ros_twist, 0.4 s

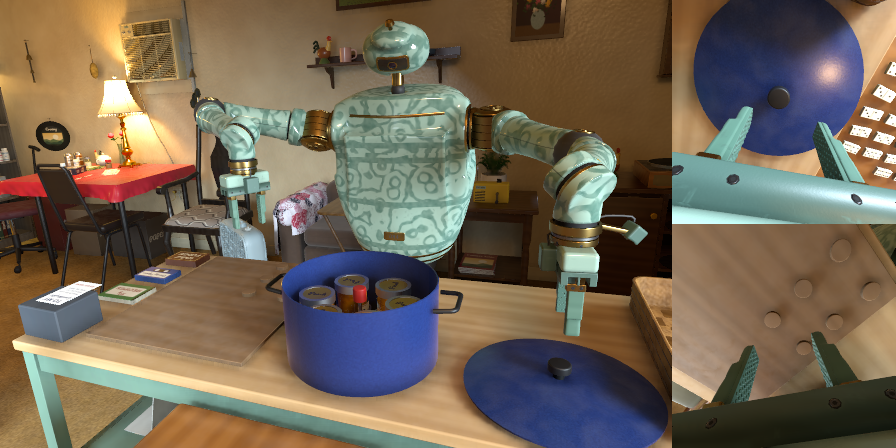R 407 -301 971, 0 0 -100, -84 54 0, 58. L 627 400 922, 1 1 -100, 100 9 1, 66. Base. Camera 1365 323 1282, -89 -36 -28, -36 93 -5

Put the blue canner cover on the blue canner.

right_twist: {linear: {x: 0.000, y: 0.000, z: 0.000}, angular: {x: 0.00, y: 0.00, z: 0.00}}
right_gripper: {position: 0.058}
left_twist: {linear: {x: 0.000, y: 0.001, z: -0.051}, angular: {x: 0.00, y: 0.00, z: 0.00}}
left_gripper: {position: 0.066}
cmd_vel: {linear: {x: 0.000, y: 0.000}, angular: {z: 0.000}}
